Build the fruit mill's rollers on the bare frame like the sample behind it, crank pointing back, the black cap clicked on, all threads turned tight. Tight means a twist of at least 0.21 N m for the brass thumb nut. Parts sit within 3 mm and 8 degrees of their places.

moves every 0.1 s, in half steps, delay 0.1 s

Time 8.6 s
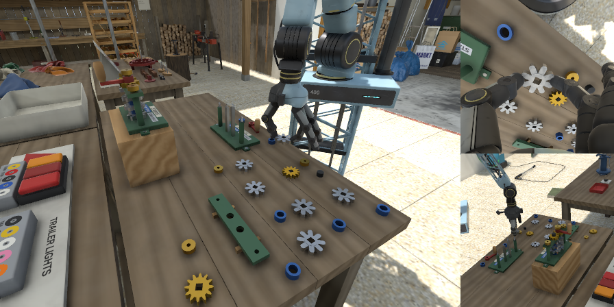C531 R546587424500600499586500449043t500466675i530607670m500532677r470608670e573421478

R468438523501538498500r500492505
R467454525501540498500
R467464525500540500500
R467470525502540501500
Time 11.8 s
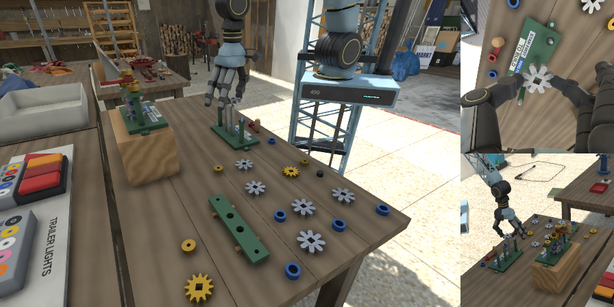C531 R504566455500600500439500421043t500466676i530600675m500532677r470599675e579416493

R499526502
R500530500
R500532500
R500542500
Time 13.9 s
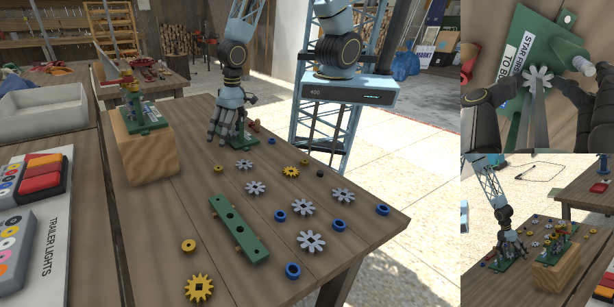C531 R504600455500600500439500421044t500465676i530600675m500533678r470599675e552429482

R500450500t500499500m500500499
R502420501t500497500i500503498m500501500r500503498
R504400500t500494500i500513491m500506500r500514492
R515392496501498498500i500515490m500505501r500519487
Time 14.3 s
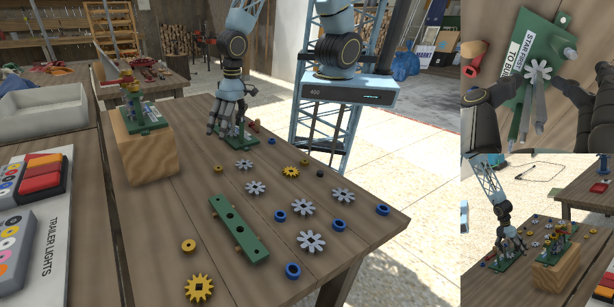C531 R504591456499600500439499421046t500464676i530600674m500534677r470600675e560424485

R533398491t500496500i500516489m500504501r500517488
R563426482501498498500i500512491r500510492
R588460476500498500500i500509493m500501500r500509493
R603500472500496500500i500506495
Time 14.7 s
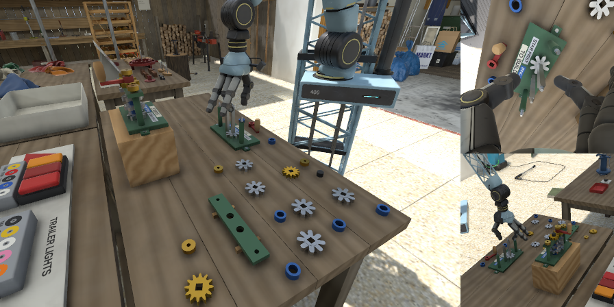C531 R510571454500600500439500420056t500459676i530619662m500539678r470618663e579416493

R603528472501496498500r500504496
R595554475r500504496
R582570478501498498500r500504496
R564586485r500505496
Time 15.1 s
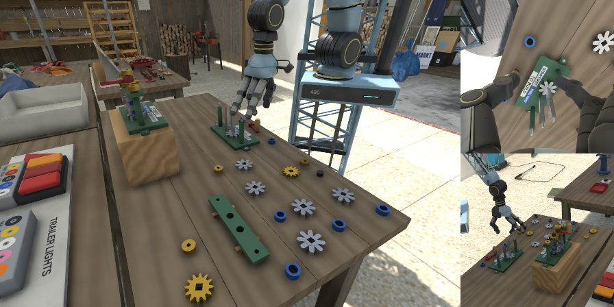C531 R531575449499600500441500419057t500459676i530624657m500539678r470621660e587414493

R543592488498498499500
R522580495r500503497
R510558498
R504530500
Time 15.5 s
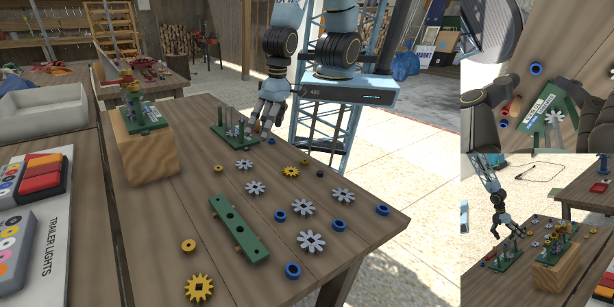C531 R541593446500600500442500418057t500459676i530624657m500539678r470625657e576419482

R500510500500500500500
hold
hold
R497512503t500501500m500498500
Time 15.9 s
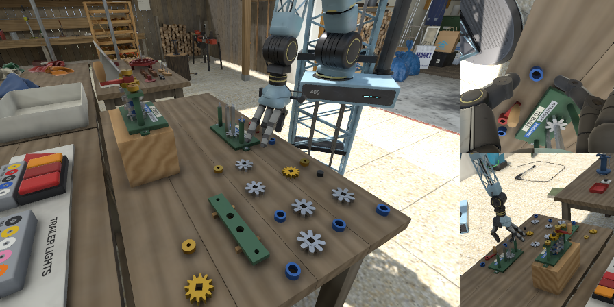C531 R541596446500600500442500418057t500459676i530624657m500539678r470625657e573421479

R494524508t500505500m500495500
R495530506
R497526503t500505500m500495500
R499524502t500505500m500495500
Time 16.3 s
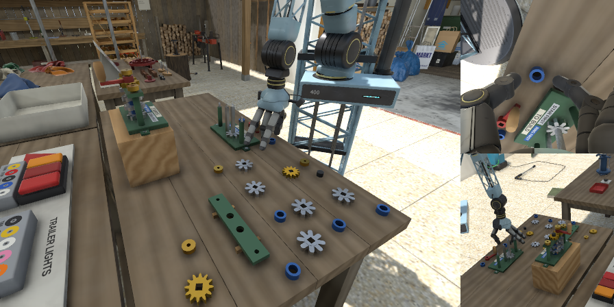C531 R540600447500600500442500418051t500462676i530624657m500536678r470625657e569423476

R499520502i500499501m500495499r500499501
R500512500t500501500i500500499m500499500r500500501
R500508500t500502500m500497500
Rt500507499i500496503m500490498r500496503
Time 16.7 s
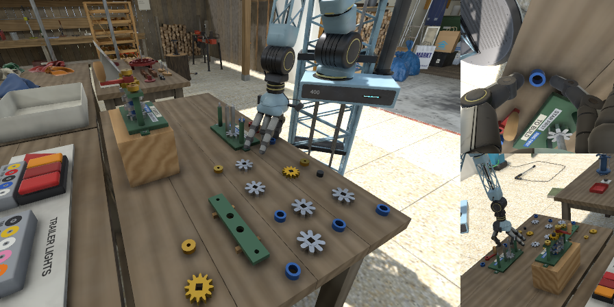C531 R540604447500600500442500418043t500466675i530624658m500532677r470625657e566425473

Rt500512497i500495504m500482495r500493506
Rt500514496i500493505m500481494r500491507
Rt500514497i500492506m500485496r500493505
Rt500513497i500492506m500489497r500495503
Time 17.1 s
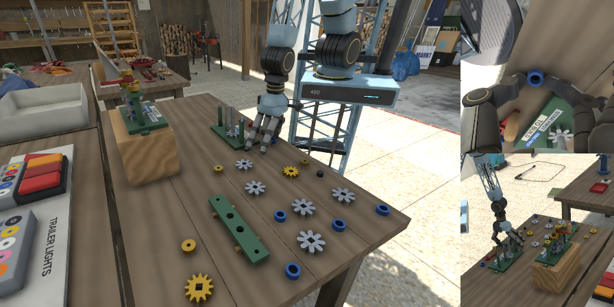C531 R540604448501600501442501418023t500472674i530619661m500518674r470615665e566425473

Ri500493505m500488497r500499501
R499502497i500492505m500487496r500501499
R499482497t500512497i500492505m500486495
R501456498i500493504m500485495
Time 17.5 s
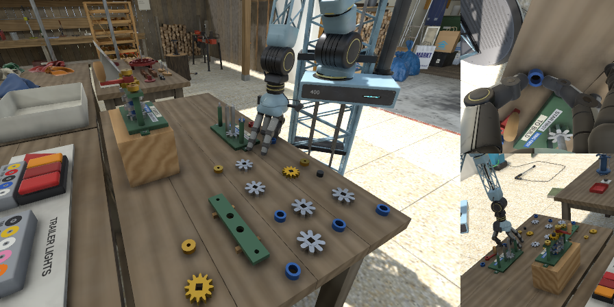C531 R540604447500600501442501418021t500474674i530609668m500518675r470606671e566425473

R502422501t500510498i500494504m500487496r500503498
R499400502t500505499i500494504m500493498
R492390503500502500500t500504500i500494503m500494498
R481390507500506500500t500505499i500493504m500491497
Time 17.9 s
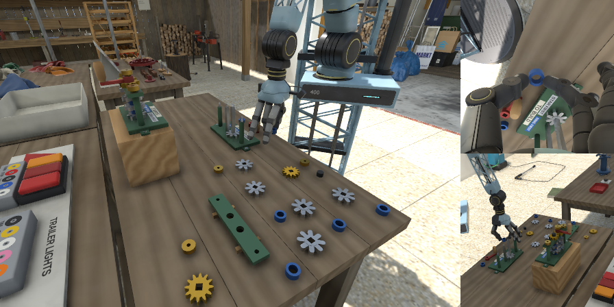C531 R540590447500600500442500418022t500475675i530601673m500519676r470603673e578418484

R456406520501512498500t500507498m500489496
R430424530501518498500t500509497m500487495
R410448539501522498500t500510497m500485494
R401464543500526500500t500512496m500483493
